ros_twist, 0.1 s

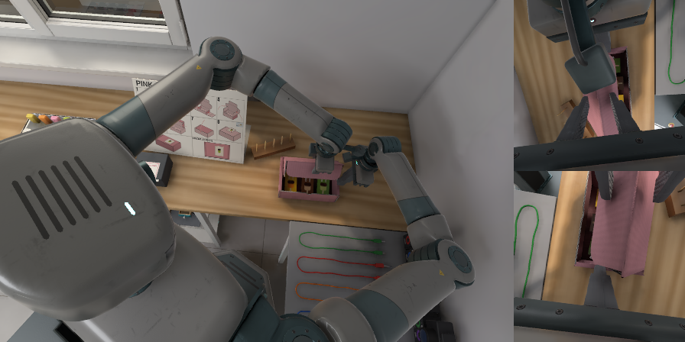R 627 -179 82, -11 19 -98, 87 49 0, 0. L 586 -76 177, 16 9 -98, -85 -49 -19, 43. Base. Camera 107 -161 1056, 35 24 -90, 57 -82 0

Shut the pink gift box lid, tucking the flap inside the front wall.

right_twist: {linear: {x: 0.002, y: -0.003, z: -0.003}, angular: {x: 0.00, y: 0.00, z: 0.00}}
right_gripper: {position: 0.000}
left_twist: {linear: {x: -0.048, y: -0.028, z: -0.104}, angular: {x: 0.16, y: -0.29, z: 0.00}}
left_gripper: {position: 0.043}
cmd_vel: {linear: {x: 0.000, y: 0.000}, angular: {z: 0.00}}
